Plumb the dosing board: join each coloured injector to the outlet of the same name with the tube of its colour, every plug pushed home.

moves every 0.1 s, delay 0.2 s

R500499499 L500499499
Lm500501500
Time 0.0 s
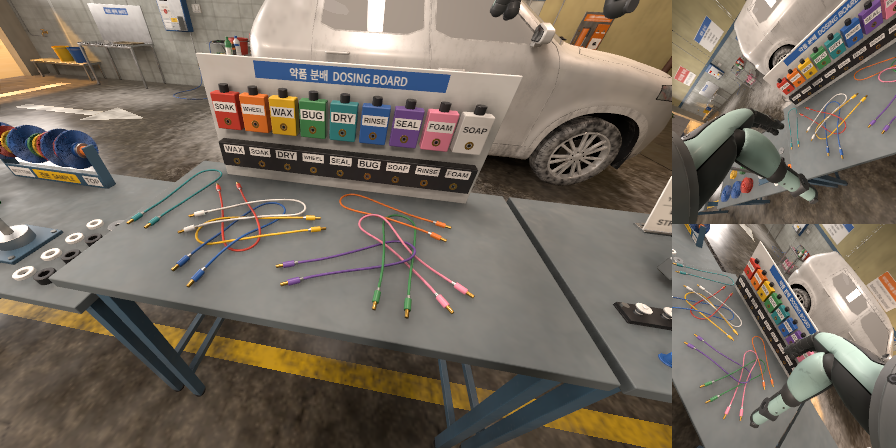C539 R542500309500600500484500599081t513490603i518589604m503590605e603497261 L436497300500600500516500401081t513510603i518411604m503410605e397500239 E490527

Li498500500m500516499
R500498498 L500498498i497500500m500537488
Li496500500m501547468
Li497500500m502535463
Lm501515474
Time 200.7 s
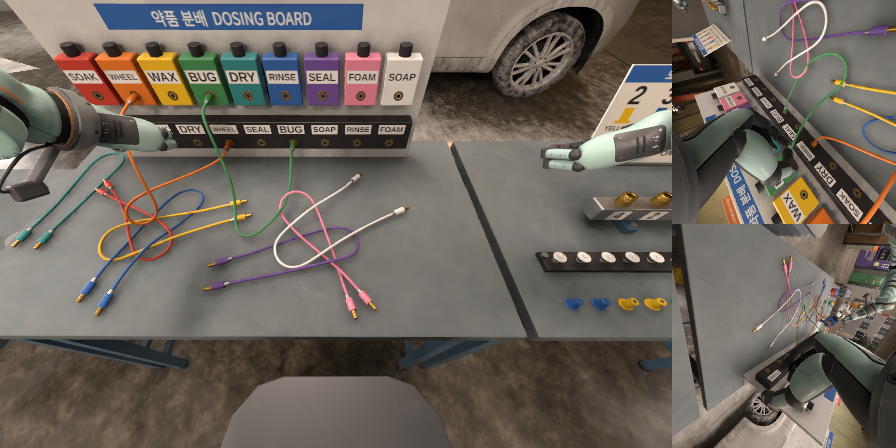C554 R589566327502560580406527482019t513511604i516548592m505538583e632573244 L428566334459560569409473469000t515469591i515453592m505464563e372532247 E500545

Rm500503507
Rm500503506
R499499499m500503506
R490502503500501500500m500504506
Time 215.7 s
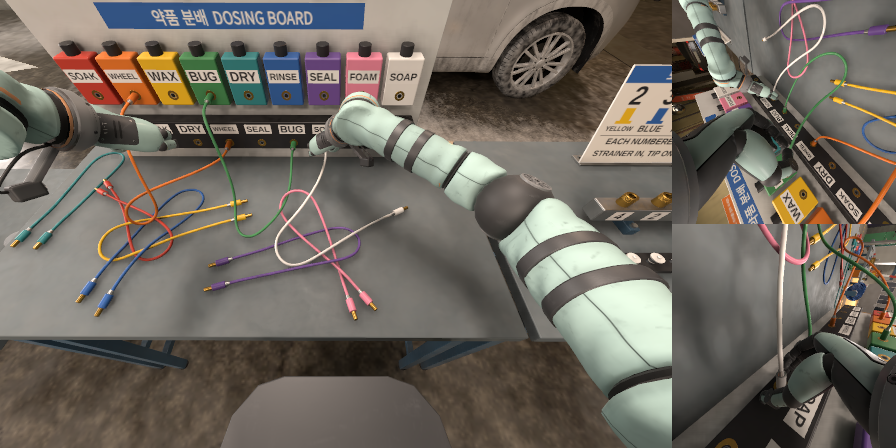C554 R497606381516568572404527496029t514510605i516551593m505554610e564568301 L428566333459560569409473469000t515469591i515453592m505464563e373531246 E500545

Re497475504
hold
hold
hold
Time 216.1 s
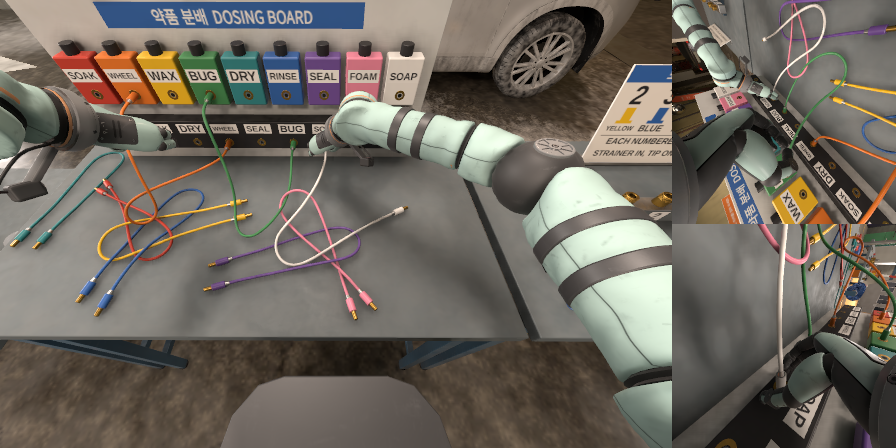C554 R497606381515568572404527496029t514510605i516551593m505553610e565556303 L428566333459560569409473469000t515469591i515453592m505464563e373531246 E500545

R503497498t499497500m500496498
R502491495500501500500t499491496i499499499m500481478e501492500
R502484491500503500500t499492494m500481455
R502478485501507500500t499495493m501484455
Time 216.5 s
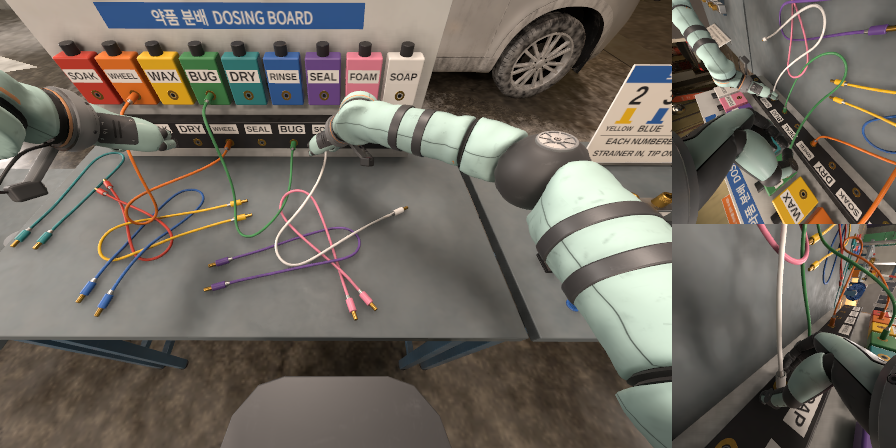C554 R497606381515568572404526496029t513510605i516551593m505554610e565555303 L428566333459560569409473469000t515469591i515453592m505464563e373531246 E500545

R501477478502510500500t500500493m501499473
R500481473501512500500t500504493
R500486470501513500500t500506493
R503490470501513500500t500505495
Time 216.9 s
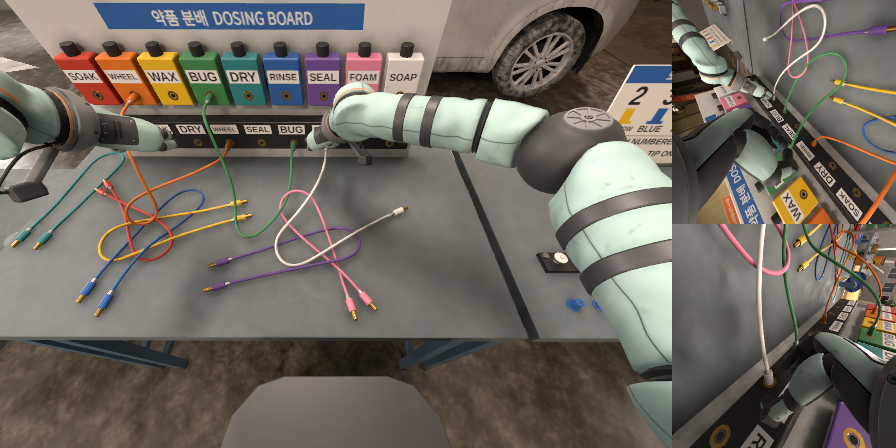C554 R498599376522567571404527505027t512504598i515550592m505536564e568547303 L428566333459560569409473469000t515469591i515453592m505464563e373531246 E500545

R508494470501513500500t500504497
R515498472501514499500t501504499
R520501475501514499500t501505499
R523503478501513499500t501505500
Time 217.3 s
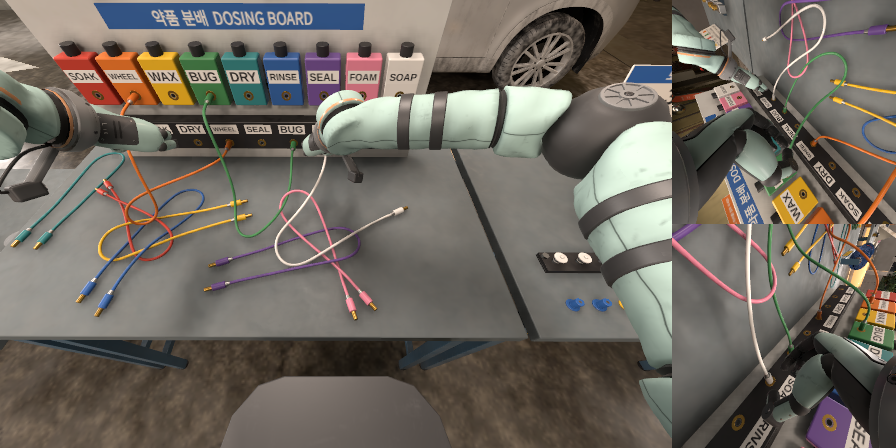C554 R500594363536565567407526524021t513510591i515550592m505537563e572541302 L428567333460560569409473469000t515469591i515453592m505464563e373531246 E500545

R524505479501513499500t500505500
R525506481500514499500t500504500
R525507482500514499500t501505500
R526508483501513499500t501505500
